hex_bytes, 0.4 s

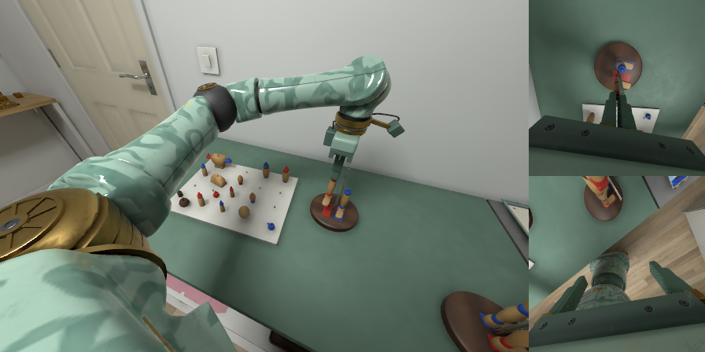R 285 180 -45, 0 100 0, 67 0 -74, 110. L 181 301 369, -1 100 -1, -46 -2 -89, 5. Base. Head 48 40. Camera 442, 0 64 76, 100 0 0

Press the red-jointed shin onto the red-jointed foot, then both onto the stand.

80080080080080080000081680186A800800800FFF800800800800800
